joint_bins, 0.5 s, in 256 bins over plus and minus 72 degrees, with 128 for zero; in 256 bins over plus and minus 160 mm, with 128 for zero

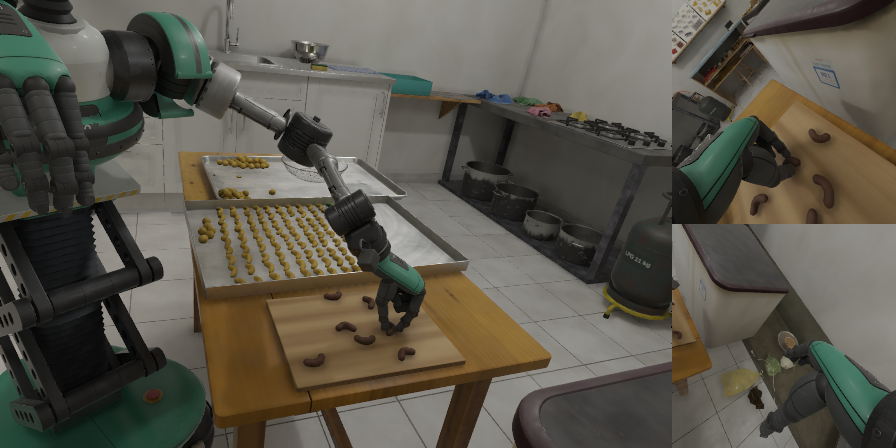R joints 96 52 -50 122 69 -105 58, 486 -168 337, 0 0 -100, 100 0 0, 96, tips 15 -12 123, 21 106 124, 4 106 125, -13 107 122, -28 104 102. L joints 69 45 -66 89 30 -84 86, 625 287 26, 0 0 -100, -72 -69 0, 3, tips 14 -33 125, 16 -57 126, 6 -44 74, -10 -40 66, -21 -39 60. Torso joints 163. Base. Camera 904 -307 490, -54 74 -41, 76 63 13

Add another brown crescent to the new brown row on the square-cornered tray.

128 129 128 129 128 128 128 255 128 128 128 128 128 128 128 128 128 128 128 128 128 128 128 129 129 130 131 129 125 127 0 129 126 127 128 130 127 128 128 126 128 128 126 129 128 125 128 128 128 128
